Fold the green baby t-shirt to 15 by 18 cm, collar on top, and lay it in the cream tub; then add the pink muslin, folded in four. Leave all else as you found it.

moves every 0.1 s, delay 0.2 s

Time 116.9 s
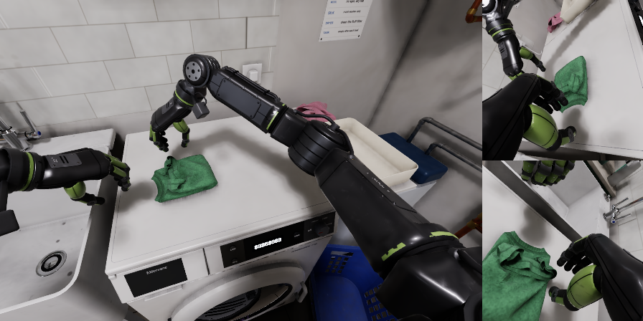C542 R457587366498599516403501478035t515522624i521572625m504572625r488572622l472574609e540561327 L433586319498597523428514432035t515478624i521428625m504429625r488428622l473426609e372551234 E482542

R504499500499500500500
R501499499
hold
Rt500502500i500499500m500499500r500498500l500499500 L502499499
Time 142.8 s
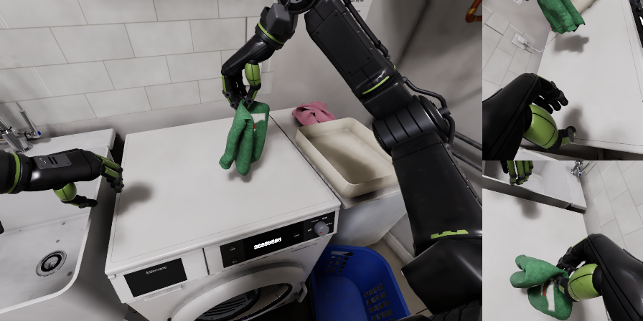C542 R504553357508600498405509529000t515542622i521557625m504557625r488553622l473555609e575549325 L431585317498598522430514430035t515478624i521428625m504429625r488428622l473426609e371551231 E482542

R519497501500507499500
R526497502499508499500e519496493
R530497503499510499500e521497492 Le500497500
R533496504499511499500
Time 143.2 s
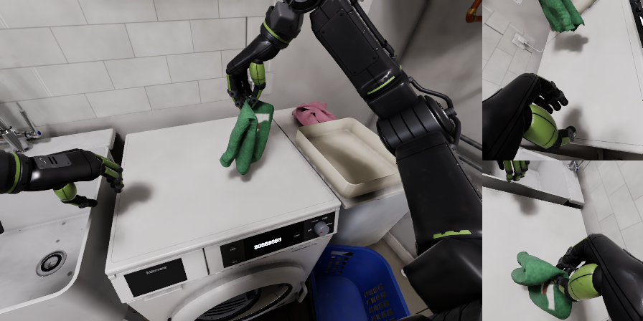C542 R508553357509600497406509534000t515542622i521557625m504557625r488553622l473555609e578549325 L432585317498598522430514430035t515478624i521428625m504429625r488428622l473426609e371551231 E482542

R536497504499512499500
R539498505499513498500
R539497505499513498500
R540496506499514498500
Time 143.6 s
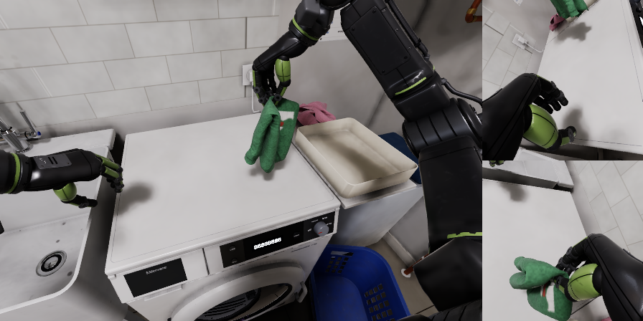C542 R522552359510599494414511549000t515542622i521557625m504557625r488553622l473555609e588548321 L431585317498598522430514430035t515478624i521428625m504429625r488428622l473426609e371550230 E482542

R541497506499514498500m500496499
R540497507499513498500
R539498507499513498500 L500499499
R537498507499512498500t501511496l500499500
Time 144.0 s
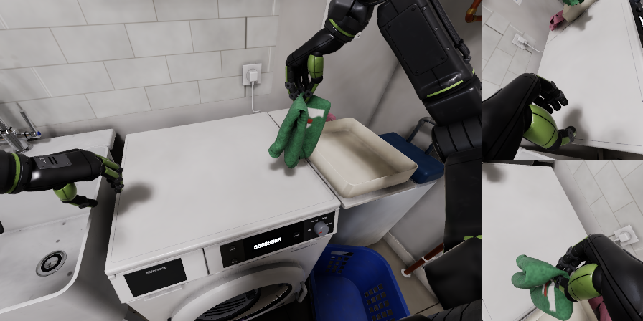C542 R540551362510599490426515566000t515542622i521557625m504557625r488553622l473555609e597548315 L431585317498598522430514430035t515478624i521428625m504429625r488428622l473426609e370550231 E482542

R536498507499511498500
R534498508499510499500
R534499509498510499500e508496493
R536500509498509498500e507494494
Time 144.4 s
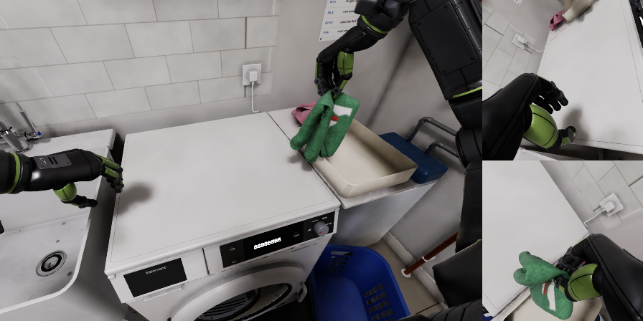C542 R557551365511598486440518578000t515542622i521557625m504557625r488553622l473555609e603548311 L431585318498598522430514430035t515478624i521428625m504429625r488428622l473426609e370550231 E482542

R537500510498509498500r499499500
R536500510497509498500
R534501510497509498500
R530502509498508498500
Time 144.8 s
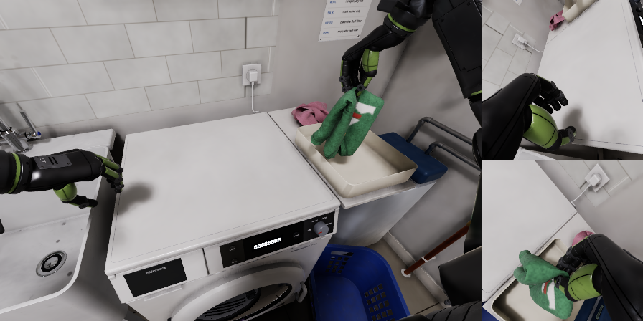C542 R573551370510598481452522585000t515542622i521557625m504557625r488553622l473554609e606546308 L431585318498598522430514430035t515478624i521428625m504429625r488428622l473426609e370550231 E482542

R526501508499508498500
R519501506499506498500
R513503503499505498500
R508506502498503499500
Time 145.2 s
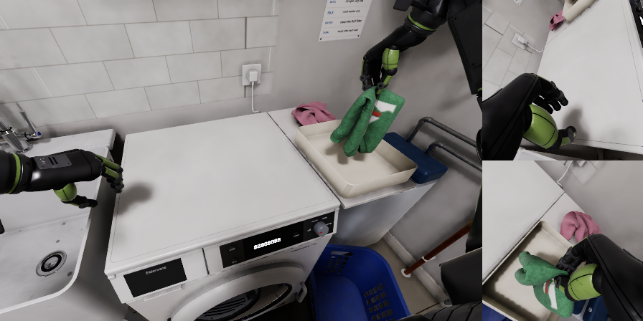C542 R587553374509597476465526590000t515542622i521557625m504557625r487552622l473554609e606545308 L431585318498598522430514430035t515478624i521428625m504429625r488428622l473426609e370550230 E482542

R504509501497501499500
R501513501497500498500
R501516500
R501518500498500499500
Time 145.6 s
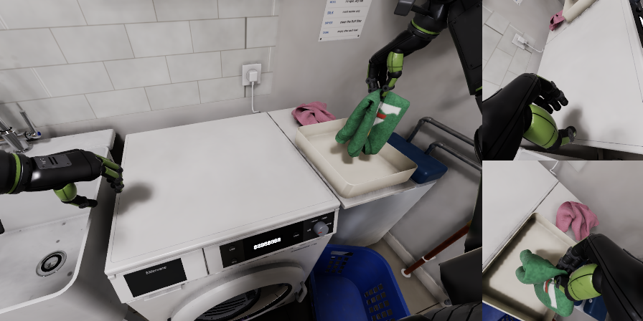C542 R591556375509595472469530590000t515542622i521557625m504557625r487552622l473554609e605545308 L431585318498598522430514430035t515478624i521428625m504429625r488428622l473426609e370550231 E482542

R501518499
R500515499499500500500
R500510499499500500500
R500505499
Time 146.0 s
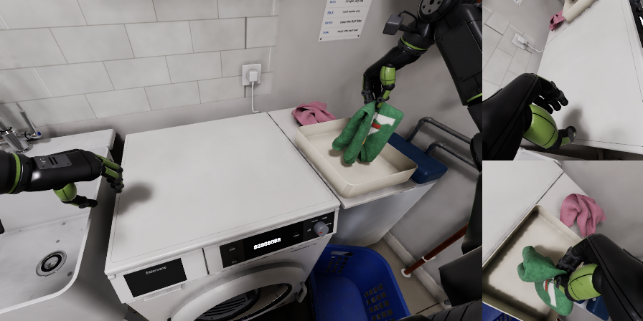C542 R592564376511594469470533589000t515542622i521557625m504557625r487552622l473554609e606548308 L431585318498598522430514430035t515478624i521428625m504429625r488428622l473426609e370550230 E482542

hold
hold
hold
hold
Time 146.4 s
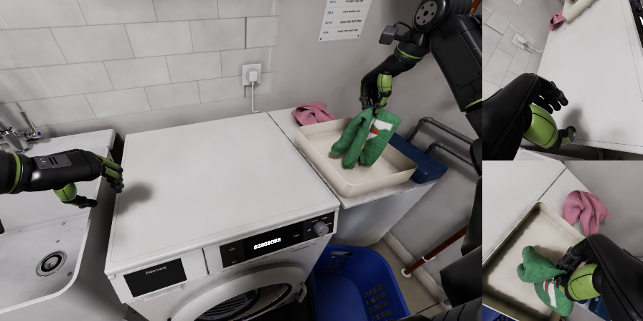C542 R592567376511594468470534589000t515542622i521557625m504557625r487552622l473554609e607550307 L431585318498598522430514430035t515478624i521428625m504429625r488428622l473426609e370550230 E482542

hold
R499498499
hold
hold
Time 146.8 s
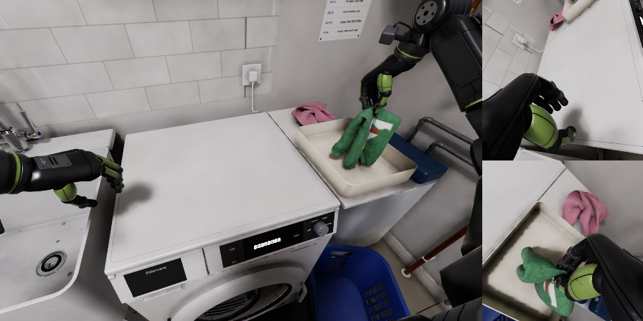C542 R592567376511594468470534589000t515542622i521557625m504557625r487552622l473554609e607550307 L431585318498598522430514430035t515478624i521428625m504429625r488428622l473426609e370550230 E482542

R499498498
hold
hold
hold
hold
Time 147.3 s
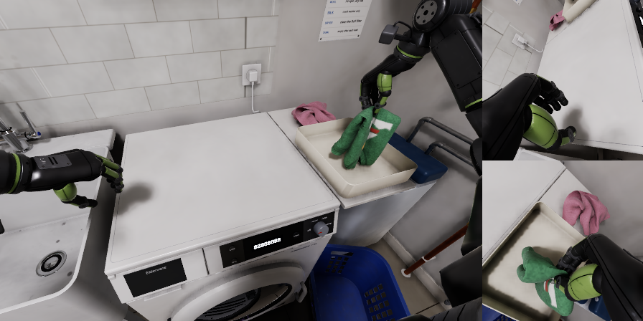C542 R592567376511594468470534589000t515542622i521557625m504557625r487552622l473554609e607550307 L431585318498598522430514430035t515478624i521428625m504429625r488428622l473426609e370550230 E482542

hold
hold
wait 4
R500491496
R501483493501500500500
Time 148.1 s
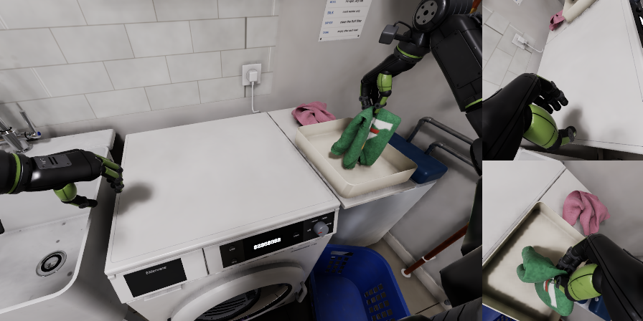C542 R592567376511594468470534589000t515542622i521557625m504557625r487552622l473554609e607550307 L431585318498598522430514430035t515478624i521428625m504429625r488428622l473426609e370550231 E482542

R501478490502500501500
R503477487
R504481485501500500500
R504486484502500500500
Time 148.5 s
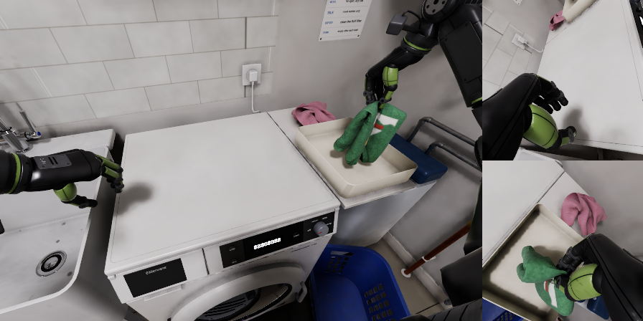C542 R592561374511594469470533589000t515542622i521557625m504557625r487552622l473554609e607548306 L431585317498598522430514430035t515478624i521428625m504429625r488428622l473426609e370550230 E482542

R505492481502500501500e514500485
R506497476501500501500e518502479
R509499471502500501500
R511499467
